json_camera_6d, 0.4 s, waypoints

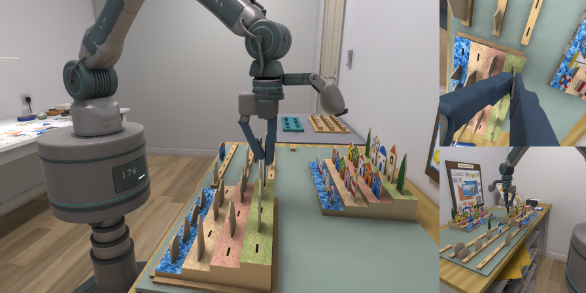R 104 27 619, 3 96 29, 98 3 -20, 2. Base. Camera 335, -3 -96 -29
{"arm": {"position": [0.104, 0.027, 0.619], "rotation": [0.200, -0.290, 0.936, 0.979, 0.033, -0.199], "gripper": 0.002}, "base": [0.000, 0.000, 0.000]}

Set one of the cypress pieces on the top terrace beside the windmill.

{"arm": {"position": [0.105, 0.040, 0.623], "rotation": [0.195, -0.296, 0.935, 0.980, 0.026, -0.196], "gripper": 0.000}, "base": [0.000, 0.000, 0.000]}
